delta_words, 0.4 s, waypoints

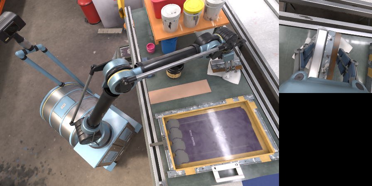R 415 838 536, 37 93 2, 6 0 -100, 84. Camera 893, -14 90 40, 99 15 0

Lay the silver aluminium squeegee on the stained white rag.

R right 1 down 23 away 3 tipaway 0 close 15
